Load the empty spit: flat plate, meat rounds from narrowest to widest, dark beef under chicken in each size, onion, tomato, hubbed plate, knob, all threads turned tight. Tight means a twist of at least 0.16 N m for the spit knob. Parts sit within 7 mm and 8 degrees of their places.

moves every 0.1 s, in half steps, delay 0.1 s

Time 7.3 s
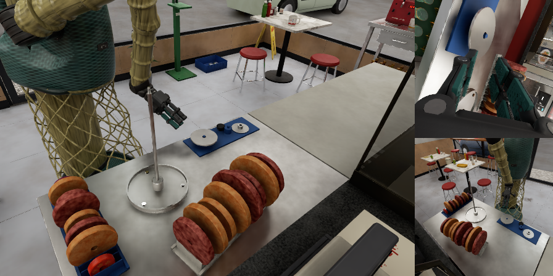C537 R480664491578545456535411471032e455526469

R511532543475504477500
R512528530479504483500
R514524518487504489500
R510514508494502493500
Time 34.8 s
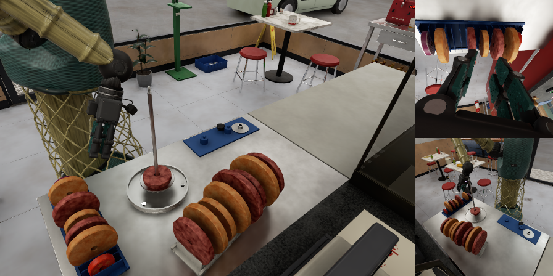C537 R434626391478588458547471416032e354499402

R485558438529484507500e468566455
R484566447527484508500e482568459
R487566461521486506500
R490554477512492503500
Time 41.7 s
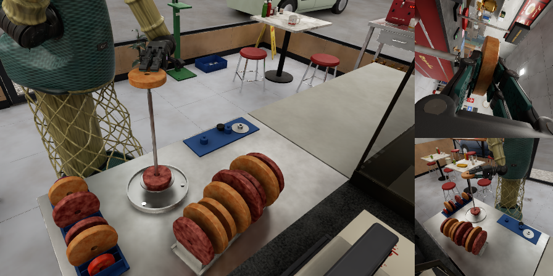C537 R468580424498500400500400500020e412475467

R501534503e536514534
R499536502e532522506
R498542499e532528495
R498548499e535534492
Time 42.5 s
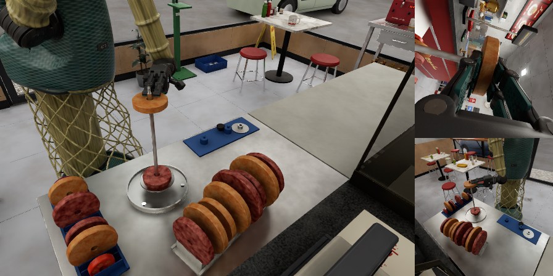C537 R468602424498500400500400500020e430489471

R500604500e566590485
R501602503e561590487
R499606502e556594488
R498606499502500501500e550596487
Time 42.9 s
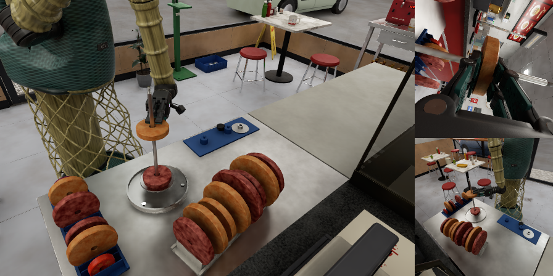C537 R468625424498500400500400500020e445508468

R500606500506500500500e538588479
R499602502513500501500e527578474
R499592502517500500500e515564472
R499578502518498498500e508546475
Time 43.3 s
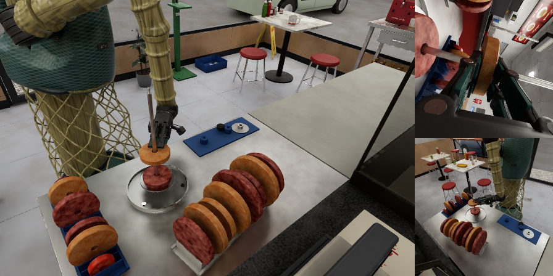C537 R468649424498504400500400496020e454529464

R497556501513498499500e505534483
R499536502e504524489
R499516502e502512494
R500504500e501504498
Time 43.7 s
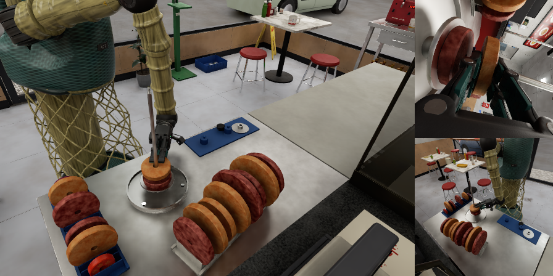C537 R468662424498513401500401487020e456537460

R500498500500500500500e500498500
hold
hold
hold
R500498500500500500510
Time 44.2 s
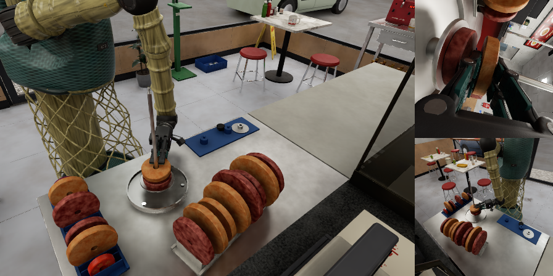C537 R468663424498514401500401486020e456538459

R500498500500500500506
hold
hold
R500500511
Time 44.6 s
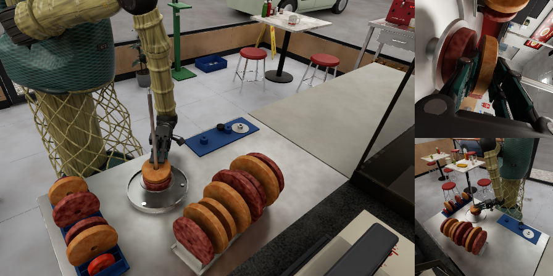C537 R468663424498514401500401486026e456538459

R501500526
R499498540
R501498548
R499486551502500501500e503490519
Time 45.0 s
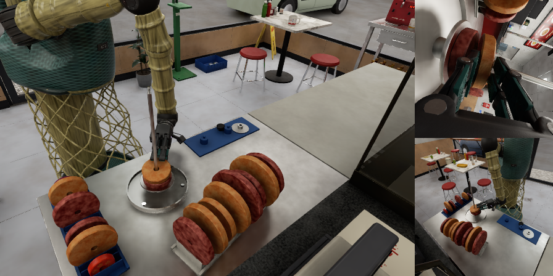C537 R468663429498514401500401486026e457538462

R496464550505502504500e491464512
R488440541512502509503e473430498
R479424531523502513500e449400478
R473412515528502515500e425382456
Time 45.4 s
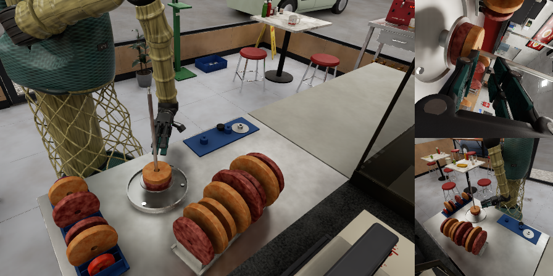C537 R467658438498517401502401483027e455530465

R468410500532502517500e404380439
R465412484532502517500e387386428
R463414468532500517500e370396419
R460420454533498515503e357408414
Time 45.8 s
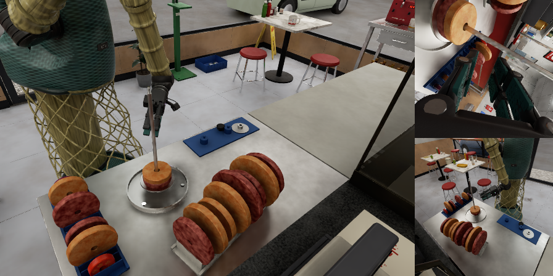C537 R461639441494537407513408462029e435504453

R460428443533498515503e348426411
R462440432533498515500e343448408
R463452423534496513500e342468410
R465464413534494513500e346488412
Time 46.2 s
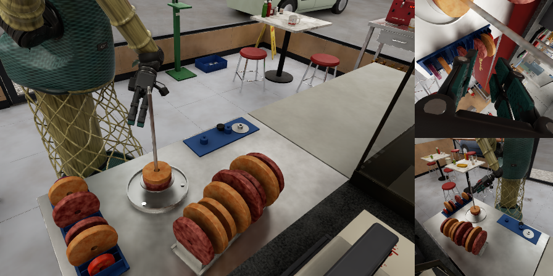C537 R453622430489558419524423441032e402488433

R467476408532492512500e356508418
R471490405530492512500e371524424
R475502404530492512500e387538428
R478516403531490510500e405548435
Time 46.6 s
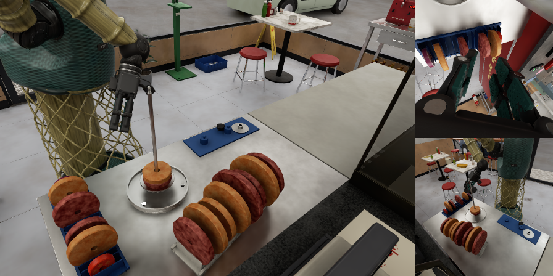C537 R444616408486577438536446424032e370489414

R481526405531488510500e422554442
R482536409530488512500e439560446
R485544412528486511500e455564450
R487554418528486511500e469566453
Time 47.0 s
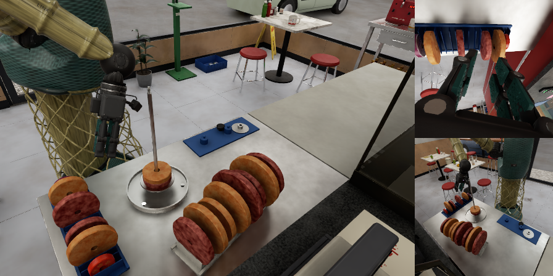C537 R440620389484588455545466417032e352501400

R487560424528484511500e483570457
R487568435526484510500e493566463
R489574446523486507500e504562467
R491566462516490504500e509550476
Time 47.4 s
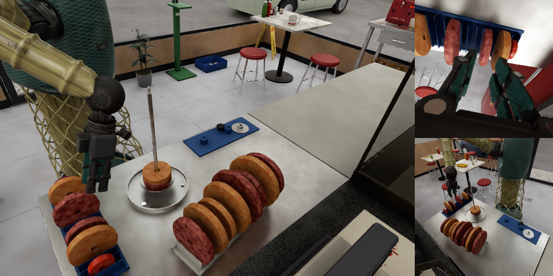C537 R436635369479595476557492418032e347516391

R492552477507494503500e510534485
R495530492
hold
hold
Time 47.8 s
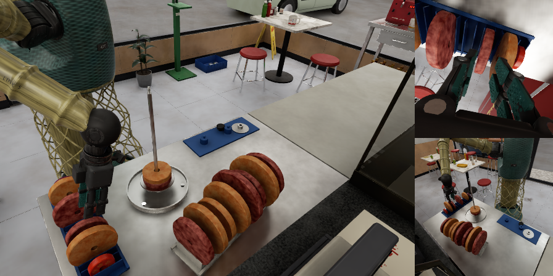C537 R434647363477596483561500421032e349524387

R501498503
hold
hold
R496512500500500500497
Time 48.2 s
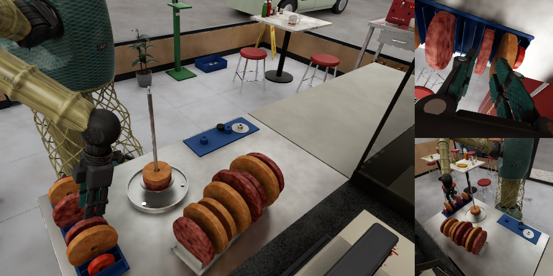C537 R434647363477596482561500421032e349524387

R492526499
R489538496
R488548493e504524491
R488552493e504530489
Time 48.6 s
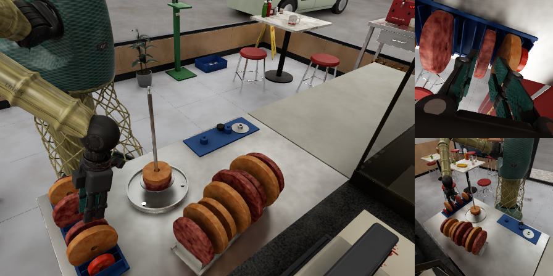C537 R433652362477596482561500421029e350526386

R486550492
R490540494
R493530495
R496516499
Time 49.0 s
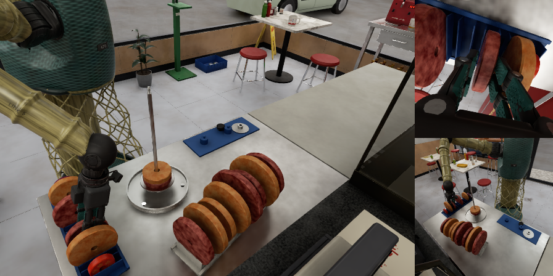C537 R430663360477596482561500421029e352531384

hold
hold
R499498502500500500486
hold
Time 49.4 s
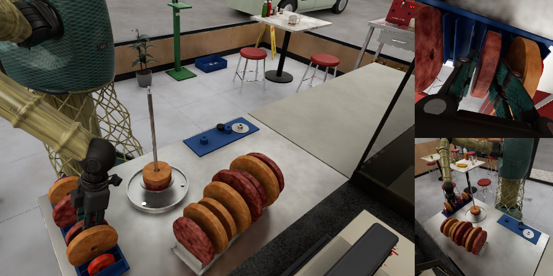C537 R430666360477596482561500421029e353532384

hold
hold
hold
R501498503500500500493
hold
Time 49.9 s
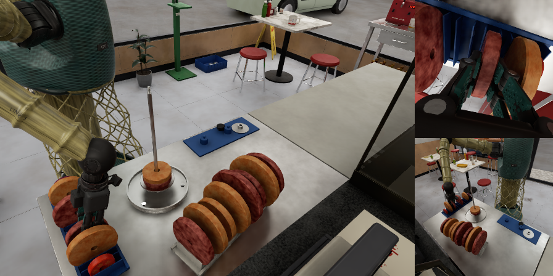C537 R430666360477596482561500421020e353532384

hold
hold
R499480502
R499458502e477484504
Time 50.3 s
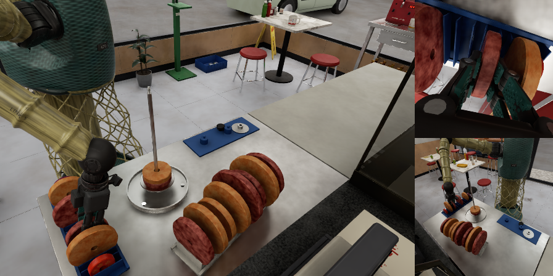C537 R430666360477596483561500421020e353532384

R501428503498502499500e467474507
R503408503494502498500e463462513
R510396506488506493500e460452519
R513396510481510488500e463446524
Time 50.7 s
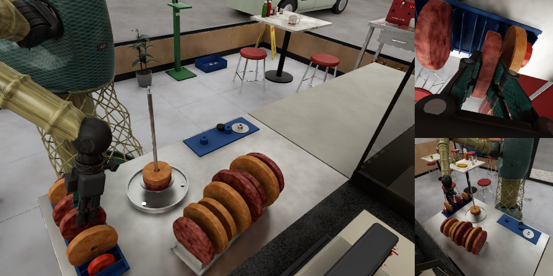C537 R430649360479596480560496420020e346526386

R517400511475512486500e470444527
R519408516472514485500e480446529
R522412520472516485500e490444531
R526416521472514485500e500444532
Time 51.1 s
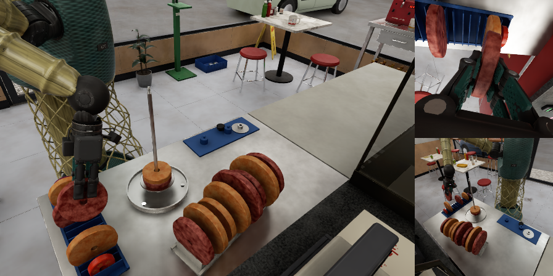C537 R434628363488592464550474417020e339515391

R528420526470514484500e512442535
R531424531470514484500e520442536
R533424537469514486500e530442540
R533426541469512486500e538442545
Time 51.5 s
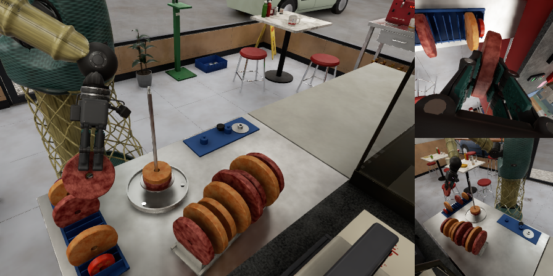C537 R440613368493584447538453420020e340502399

R536430546468512488500e548442547
R536434551468512488500e558446550
R536438555468512488500e566448556
R539440560466510489500e573448561
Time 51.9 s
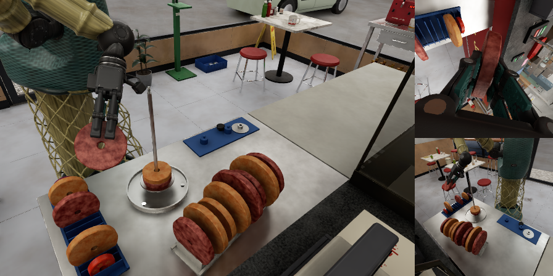C537 R447597377496570429525432431020e350490409

R537446566468508489500e580452565
R537450570466508489500e584456570
R536454574465508491500e589464574
R535458576465506491500e594470578
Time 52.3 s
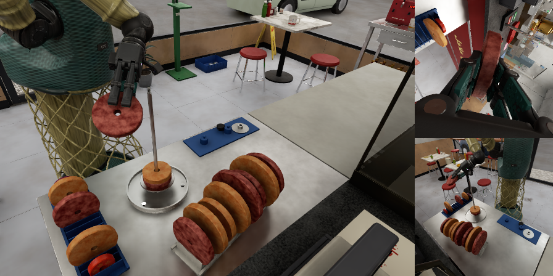C537 R456584394496547412512413453020e367479423

R532464577464504492500e593476581
R529470580464504492500e594482584
R525478579464502492500e594490584
R525484574464498492500e590496582
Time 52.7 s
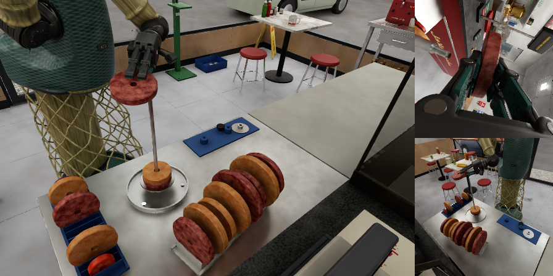C537 R463576411495522403505403477020e388474441

R521494573468498494500e587506579
R518506569474498494500
R511518537484498496500e563510563
R505526504e544506552
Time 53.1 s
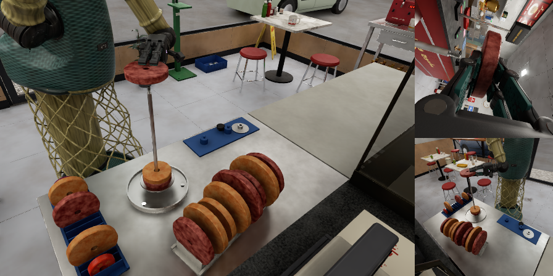C537 R468577426498501400500400499020e406474459

R501518492e521502530
hold
hold
hold
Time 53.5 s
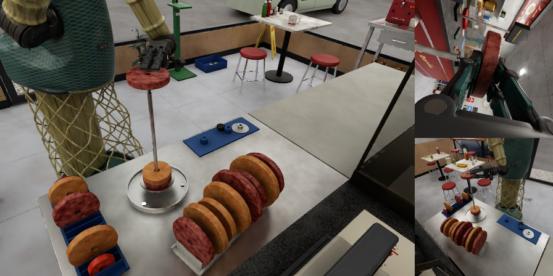C537 R468580425498500400500400500020e412475466

R497512501e516502525
R497526501e529504546
R499532502e534514535
R499534502e531522510
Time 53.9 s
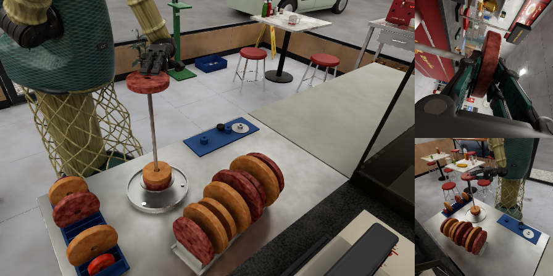C537 R468584425498500400500400500020e416476471

R498538499e530526495
R498544499e533530492
R500560500e547544490
R501576503e559560491
